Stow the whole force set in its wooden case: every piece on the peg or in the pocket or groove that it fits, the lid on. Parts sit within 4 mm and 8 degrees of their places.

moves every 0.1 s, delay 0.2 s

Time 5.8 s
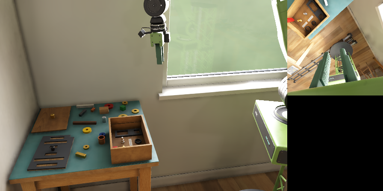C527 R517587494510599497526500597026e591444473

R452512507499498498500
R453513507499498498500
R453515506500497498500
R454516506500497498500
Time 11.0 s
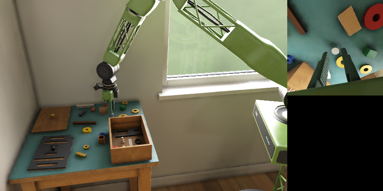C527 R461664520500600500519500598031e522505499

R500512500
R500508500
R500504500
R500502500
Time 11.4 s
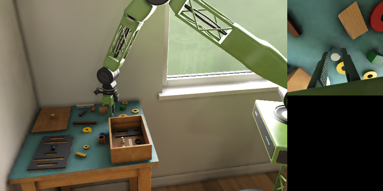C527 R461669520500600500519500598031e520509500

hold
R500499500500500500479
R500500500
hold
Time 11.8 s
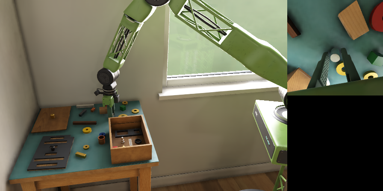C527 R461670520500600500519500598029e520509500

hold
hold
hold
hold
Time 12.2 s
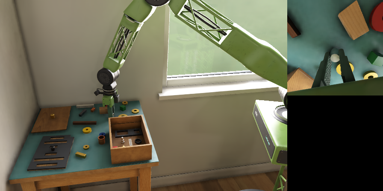C527 R461670520500600500519500598019e520509500

hold
R501489498
R504477495
R509466487
R514463478
R521464470
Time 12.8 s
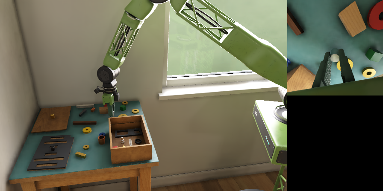C527 R462663518500600500519500598019e524501497

R524469465
R526475461
R528480459
R529486457
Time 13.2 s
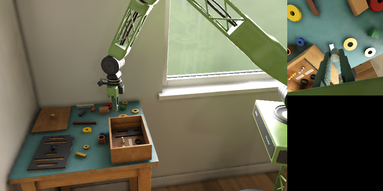C527 R471648504500600500519500598019e534486486

R529492456
R530500456
R529507457
R526517461
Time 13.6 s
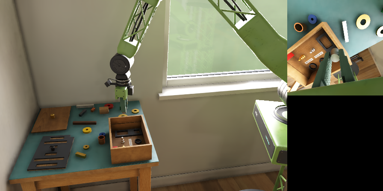C527 R484643485500600500519500598019e539478474

R523524467
R517532476
R511536484
R505532491500501500500
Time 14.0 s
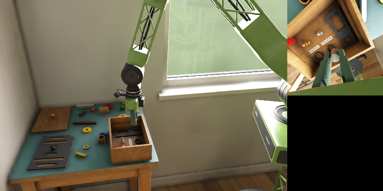C527 R495652468500600500519500598019e534482464

R503522496
R501511499
hold
R500500500
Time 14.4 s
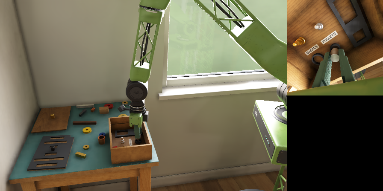C527 R497664465500600500520500598019e527489463

hold
hold
hold
R500500500
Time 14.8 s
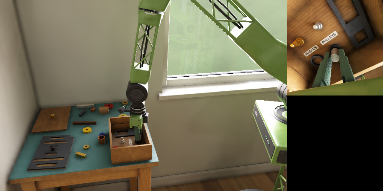C527 R497664465500600500520500598019e527489463

R500502500
R500504500
R500504500
R500504500
R500504500
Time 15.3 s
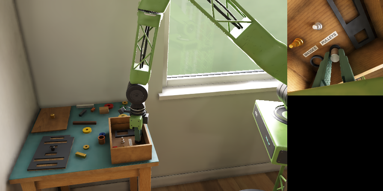C527 R497666465500600500520500598019e526491463

R500504500
R500503500
R500502500
R500501500
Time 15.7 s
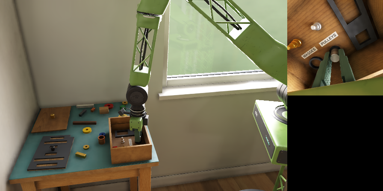C527 R497668465500600500520500598019e525492463

hold
hold
R500501500500500500510
R500501500500500500507
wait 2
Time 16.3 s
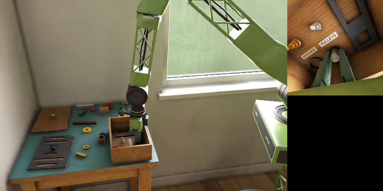C527 R497668465500600500520500598026e525492463

R499494500
R499485500
R494476501
R484471501
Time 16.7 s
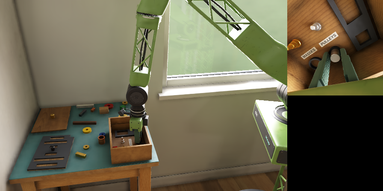C527 R496666465500600500520500598027e527490463

R473470501500500500513
R464472501
R457476502
R454481502
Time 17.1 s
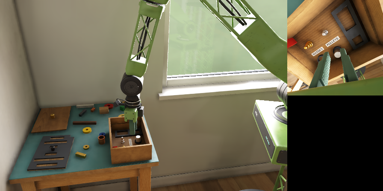C527 R488653466500600500520500598030e533483463

R454488502500499500500
R454494501
R460501501
R469510501
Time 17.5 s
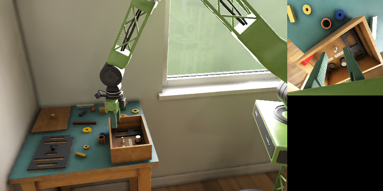C527 R468646467500600500519500598040e530487463

R479519501
R489528501
R496529500
R499524500
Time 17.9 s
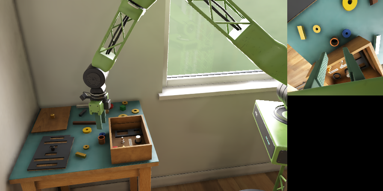C527 R455652467500600500519500598040e522496463

R500515500
hold
hold
hold
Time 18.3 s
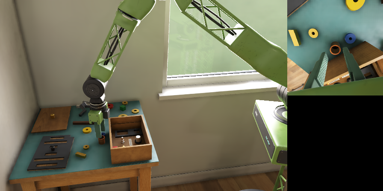C527 R455661467500600500519500598040e518501463

hold
R500506500
R500512500
R500516500
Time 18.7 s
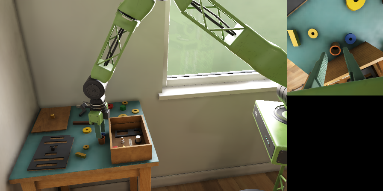C527 R455662467500600500519500598040e518501463

R501516500
R500513500
R500509500
hold
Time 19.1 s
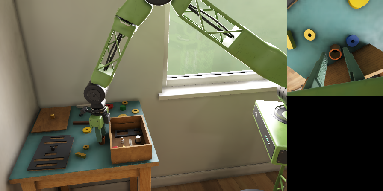C527 R455668467500600500519500598040e515506464

R500501500
R500500500500500500479
hold
hold
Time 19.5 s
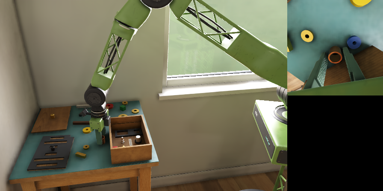C527 R455669467500600500519500598039e514507464

hold
hold
hold
hold
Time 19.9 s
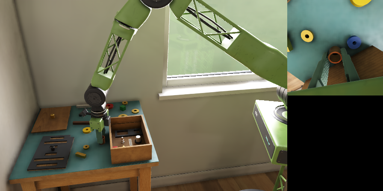C527 R455669467500600500519500598029e514507464

hold
R500489500
R500477500
R500465500
R500460500
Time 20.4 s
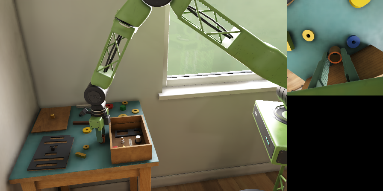C527 R455664467500600500519500598029e517503463

R505461498500501500500
R511468496500502500500
R521478492500503499500
R531485488500504499500
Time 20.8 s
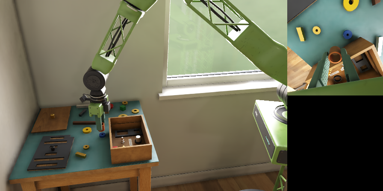C527 R457648466499600500521500598029e526491462

R540493484500504500500
R546500482500504500500
R547506482500505499500
R547511482500505499500
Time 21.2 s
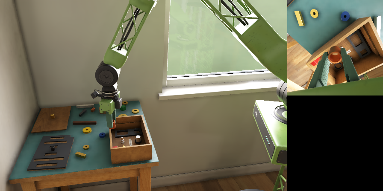C527 R474645460499600500527500596029e534482458

R544517483500504500500
R541522484500504500500
R531526488500504499500
R520528492499503499500
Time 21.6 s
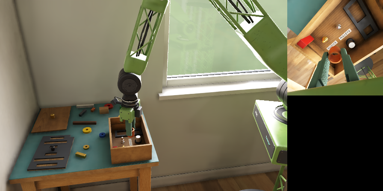C527 R494652452499600501533500594029e535480452

R511526496
R503521499500501500500
R501511500
R500503500
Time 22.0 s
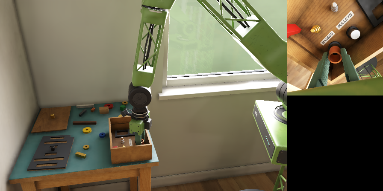C527 R499663449500600500536500593029e528488450

hold
hold
R500500500
R500501500
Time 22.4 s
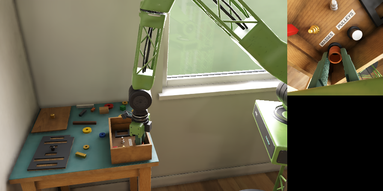C527 R499664449500600500537500593029e528488450

R500503500
R500504500
R500504500
R500504500
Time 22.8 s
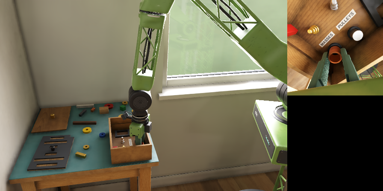C527 R499665449500600500537500593029e527489450

R500504500
R500504500
R500504500
hold
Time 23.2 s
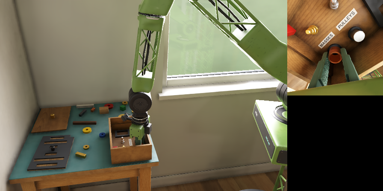C527 R499667449500600500537500593029e526491450

R500501500
hold
hold
R500500500
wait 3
R500500500500500500510
R500500500500500500507
hold
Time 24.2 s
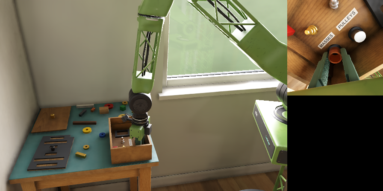C527 R499667449500600500537500593033e525491450

hold
R500496500
R500486499
R498477502
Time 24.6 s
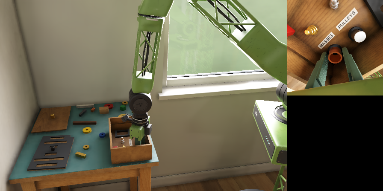C527 R499667449500600500537500593036e526491450

R494473510
R487474521
R480477532
R475481540
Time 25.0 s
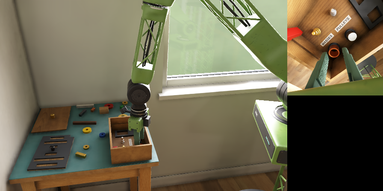C527 R496656454500600500537500593036e533483454

R473485544500503500500
R472488545500507500524
R472490546500510500500
R472492546501513500500
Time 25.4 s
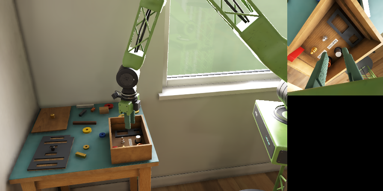C527 R485648473500600500541500591039e535481468

R472494546501515500500
R471497546500517501500
R472498546500518501500
R473499544501519500500
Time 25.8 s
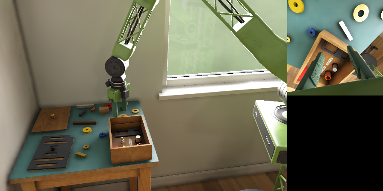C527 R473646494500600500561500579060e534485481

R474502542501519500500
R475504541500518500500
R476506538500518501500
R477509536501519501500
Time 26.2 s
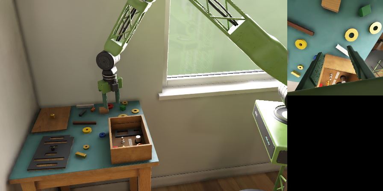C527 R461646513501600500581499559060e530492493

R479511534501519500500
R481514531500518500500
R484519525500517501500
R488521519500515501500
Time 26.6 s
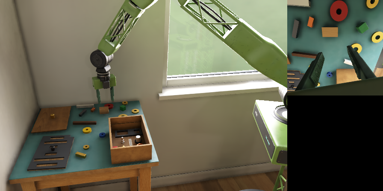C527 R452651528501600500594499533060e525502502

R493521511500511500500
R497516505501507500500
R499508501
R500501500500501501500
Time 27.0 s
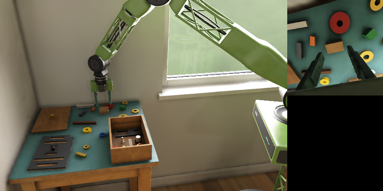C527 R449660534501600500599499516060e521511507

hold
hold
hold
R500506500
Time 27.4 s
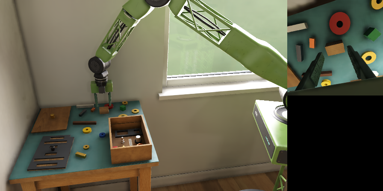C527 R449660534500600500599500515060e521511507

R500512500
R500516500
R501516500
R500513500
R500508500
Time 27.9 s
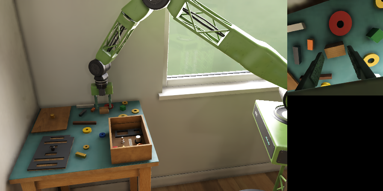C527 R449665534500600500599500515060e519515508

R500503500
hold
R500500500500500500479
hold
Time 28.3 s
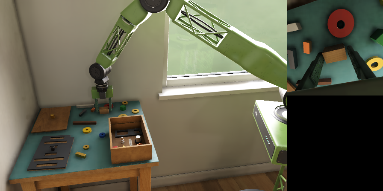C527 R449668534500600500599500515060e518516508

hold
hold
hold
hold
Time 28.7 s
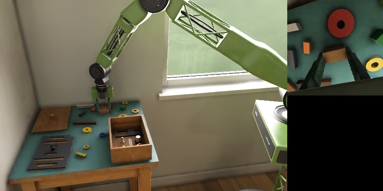C527 R449668534500600500599500515049e518516508

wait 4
R500501501
hold
hold
hold
R504493492
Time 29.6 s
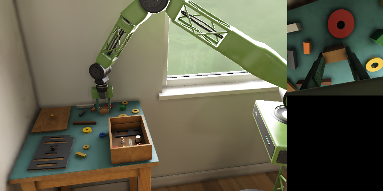C527 R449668534500600500599500515049e518516508

R510485483
R515475473
R518471467
R521469462
R522469460
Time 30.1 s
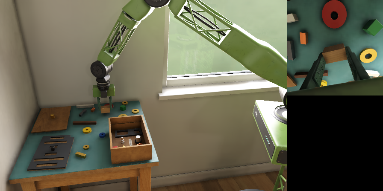C527 R453661526500600500599500515049e523505500

R523471459
R524474458
R524477457
R524482456500499499500
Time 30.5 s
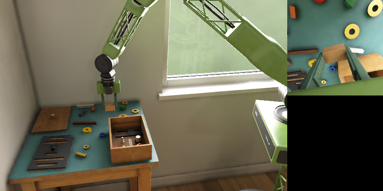C527 R463647508499600500599501515049e531489488

R523491459
R520501463
R516514471
R512525479
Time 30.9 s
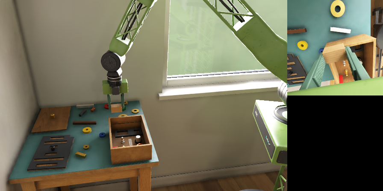C527 R473641489500600501599500516049e536481476

R507536488
R503540495
R501535499
R500524499
